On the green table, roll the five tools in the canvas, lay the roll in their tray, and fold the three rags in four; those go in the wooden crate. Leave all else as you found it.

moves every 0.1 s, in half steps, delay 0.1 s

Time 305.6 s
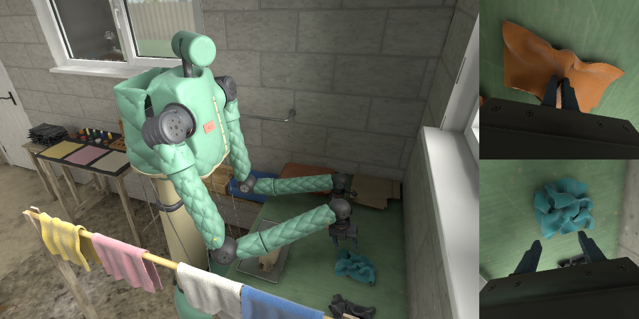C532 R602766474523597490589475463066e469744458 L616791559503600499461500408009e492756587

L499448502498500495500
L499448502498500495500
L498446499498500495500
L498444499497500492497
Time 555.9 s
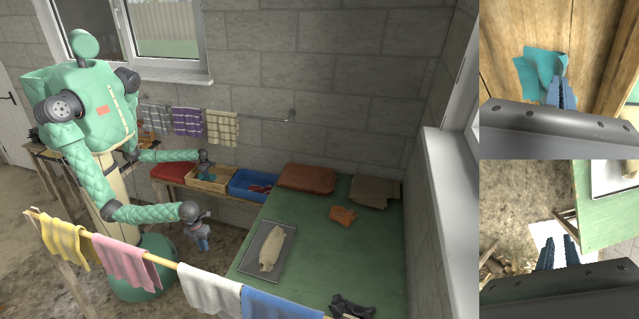C532 R445767479521597487590476464018e321749532 L414837721503600506444506418003e292757689

L490516493495500502500
L491516496
L491514496
L491514496
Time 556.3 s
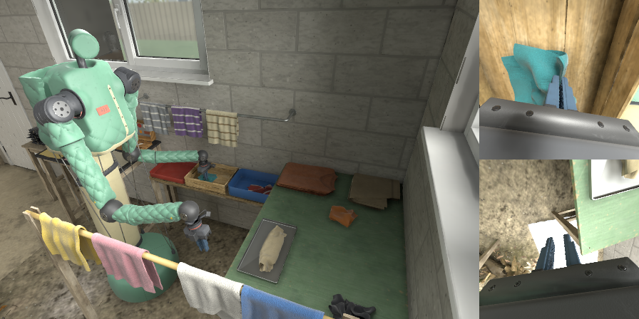C532 R445767479521597487590476464018e321749532 L412841720502600503444503417004e292757688

L492512494
L493510497
L494506498
hold
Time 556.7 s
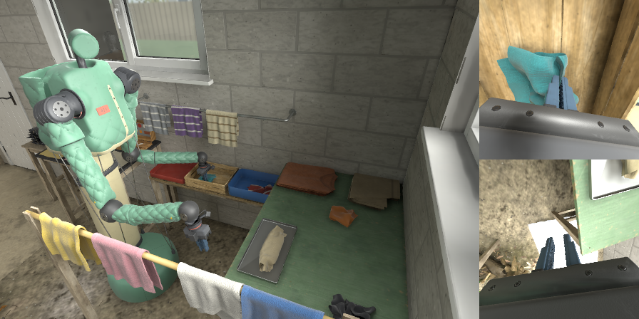C532 R445767479521597487590476464018e321749532 L411843720502600503444504418004e291756688

hold
hold
L497500501499500502538
hold
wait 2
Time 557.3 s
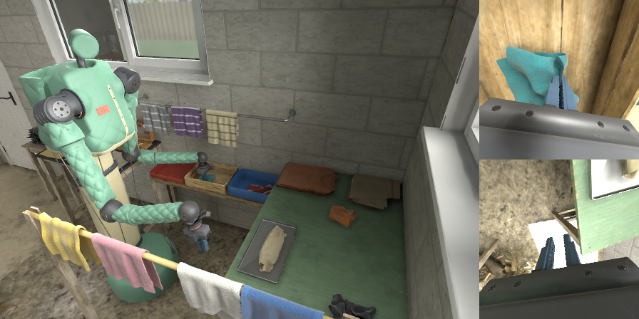C532 R445767479521597487590476464018e321749532 L411844719501600503444503418016e292756688

hold
L500496500
hold
hold
hold
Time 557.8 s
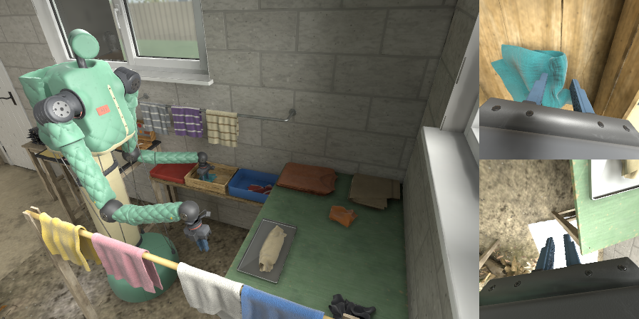C532 R445767479521597487590476464018e321749532 L411844719501600503444503418042e292757688

hold
L497492501501500498500
L499484502
L500474500503500499500
L502466501503500499500
L500462500503500499500
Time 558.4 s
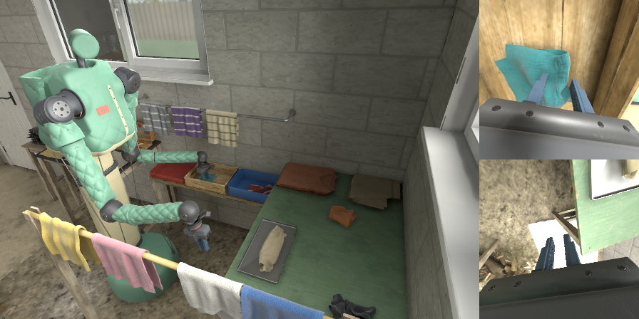C532 R445767479521597487590476464018e321749532 L411841720502600504444504418042e291756688

L502460501503500497500e499500493
L500462500507506499500
L501464498512516497500
L499468497515524496500
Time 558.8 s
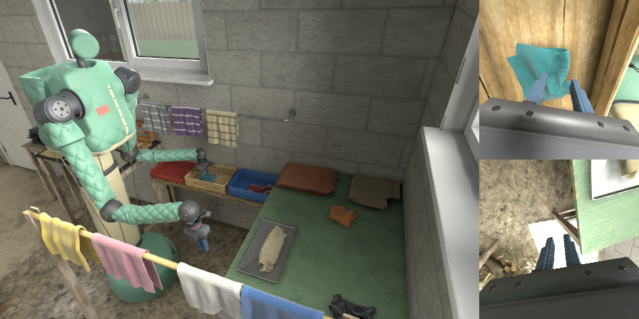C532 R445767479521597487590476464018e321749532 L411833720503600507442507419042e289756688

L498468495517526496500
L496468494517526496500
L496468489517526496500
L495468487517526496500
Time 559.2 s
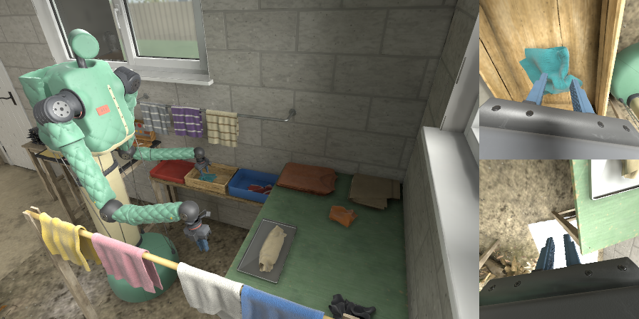C532 R445767479521597487590476464018e321749532 L411827719508598518429518432042e283754693

L495468482518528495500
L494470484518528495500e474488519
L494470484517526496500
L496472485517526496500
